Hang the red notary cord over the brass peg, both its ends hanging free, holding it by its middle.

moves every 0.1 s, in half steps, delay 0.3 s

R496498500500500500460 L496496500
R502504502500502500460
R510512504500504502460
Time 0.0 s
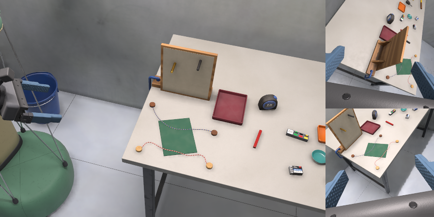C550 R429678399577554534544494411110e300729340 L481678565572562470488469406110e380731649

R524526511500506504500 L498498498
R539544520500510508460
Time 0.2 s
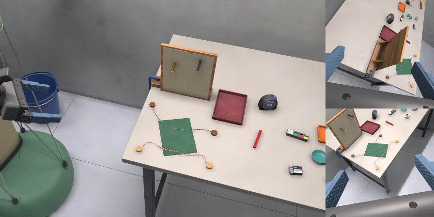C550 R430678399577555534544494410110e300729340 L481678565572562470488469406110e381730649

R549558524500514510460
R557566529500514510471
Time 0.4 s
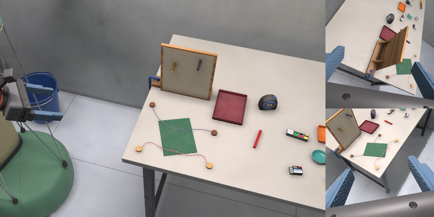C550 R432681400576556532542495409070e303731342 L481678565572562470489469406110e381730649

R559568529500516510500
R559568529499516512500
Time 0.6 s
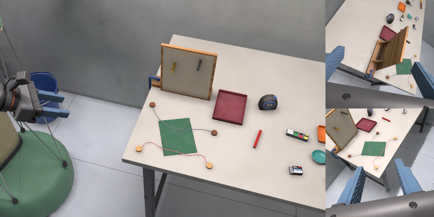C550 R438688403576559528538496407030e308734345 L481678565572563470489469406110e381730649

R557568529499516512500
R557568529500516510500
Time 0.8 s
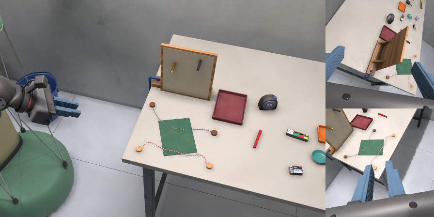C550 R445696406575562524532498405020e314737349 L482679565572563470489469406110e381730649

R559568529500516510500e556532557
R559566527499516512500e555528559
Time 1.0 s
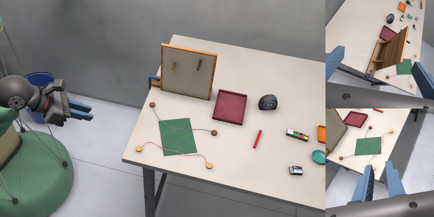C550 R452704409573565520527499404020e320741354 L481678565572563470489469406110e381730649

R559568529501516512500e556524557
R559568529499516512500
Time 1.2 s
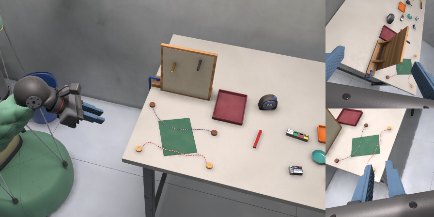C550 R459711413571568515521500402020e325744360 L481678565572563470489469406110e381730649

R559568529500516510500
R559566529500516510500
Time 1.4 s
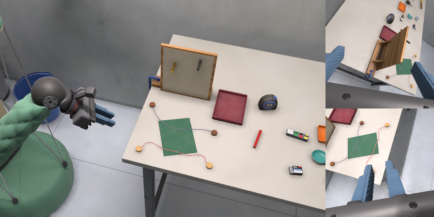C550 R466719416569572511515501401020e331747366 L481678565572563470489469406110e381730649

R557568529499516512500
R559568531499516512500
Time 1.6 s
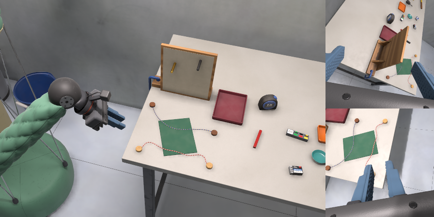C550 R473727419566575507509502400020e336749371 L481678565572563470489469406110e381730649

R559566531500516510500e561480517
R559568531500516510500e569450479
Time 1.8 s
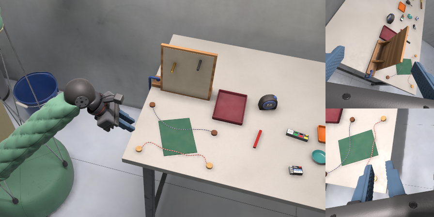C550 R480735422563578503503502400020e342750377 L481678565572563470489469406110e381730649

R557566525500516510500e575436469
R559568527502516510500e579440487
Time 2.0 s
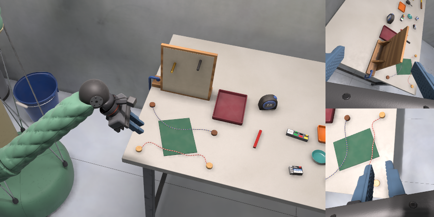C550 R487743426559581499497502400020e348748380 L481679565572563470489469406110e381730649

R557564527502514510500e580446502
R553558526502514510500e582440504
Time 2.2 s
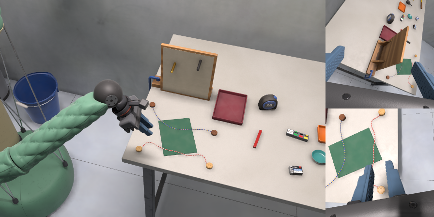C550 R494751429556583495490501400020e356742376 L481678565572563470489469406110e381730649

R541544520502512508500e568450507
R526526511500506506500e543476518
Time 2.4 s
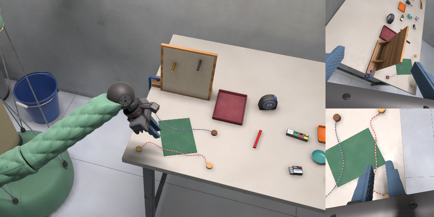C550 R501759432552585492485501401020e364736376 L481678565572563470489469406110e381730649

R510514506e521496519
R500502500500502500500e511498513
